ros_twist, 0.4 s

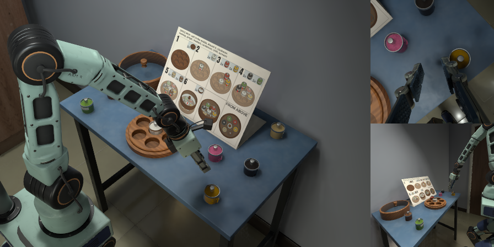R 419 -155 124, 37 -16 -91, -42 -91 -1, 36. Base. Camera -178 -636 1053, 52 48 -71, 68 -74 0

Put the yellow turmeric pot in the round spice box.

twist: {linear: {x: -0.069, y: -0.112, z: -0.036}, angular: {x: 0.00, y: 0.00, z: -0.12}}
gripper: {position: 0.036}
cmd_vel: {linear: {x: 0.000, y: 0.000}, angular: {z: 0.000}}
